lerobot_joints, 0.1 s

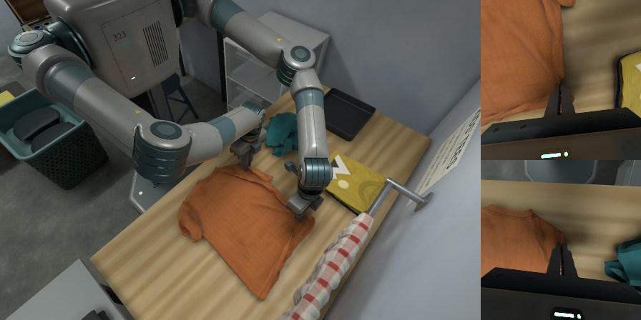R joints 89 1 -116 100 -96 69 -75, 478 74 796, 0 -7 -100, 8 99 -7, 4. L joints 78 9 -96 57 82 -76 46, 739 45 795, 4 0 -100, 8 100 0, 4. Torso joints 709. Base. Camera 825 -340 1608, -39 43 -82, 74 67 0
{"right_j1.pos": 88.8, "right_j2.pos": 0.6, "right_j3.pos": -115.6, "right_j4.pos": 99.7, "right_j5.pos": -95.5, "right_j6.pos": 68.8, "right_j7.pos": -74.7, "right_grip.pos": 3, "left_j1.pos": 78.3, "left_j2.pos": 8.8, "left_j3.pos": -96.0, "left_j4.pos": 57.3, "left_j5.pos": 82.3, "left_j6.pos": -75.7, "left_j7.pos": 45.7, "left_grip.pos": 3, "t1.pos": 708.6, "forward.pos": 0.0, "left.pos": 0.0, "turn_left.pos": 0.0}

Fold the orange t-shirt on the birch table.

{"right_j1.pos": 89.0, "right_j2.pos": 3.8, "right_j3.pos": -114.5, "right_j4.pos": 102.6, "right_j5.pos": -96.5, "right_j6.pos": 66.5, "right_j7.pos": -74.8, "right_grip.pos": 0, "left_j1.pos": 79.2, "left_j2.pos": 8.0, "left_j3.pos": -97.5, "left_j4.pos": 59.1, "left_j5.pos": 80.3, "left_j6.pos": -76.7, "left_j7.pos": 48.5, "left_grip.pos": 0, "t1.pos": 708.1, "forward.pos": 0.0, "left.pos": -0.1, "turn_left.pos": 0.0}
